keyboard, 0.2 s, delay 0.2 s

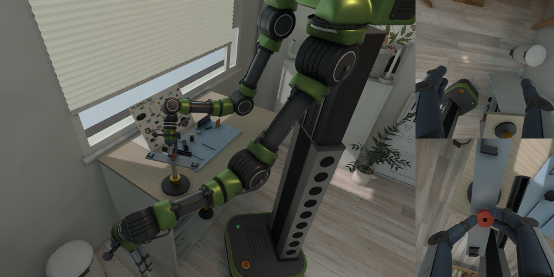R -161 786 905, 1 100 1, 3 -1 100, 21, tips 0 -20 144, 12 17 145, -12 19 146. L -242 783 405, -9 100 -4, -84 -6 54, 126, tips 0 75 145, 12 -74 147, -12 -74 147. Base. Camera 1803, 1 60 80, 100 -1 0

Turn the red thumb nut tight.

R> a1 e16 z2 thumb 0 -11 3 index 0 8 2 middle 0 10 3
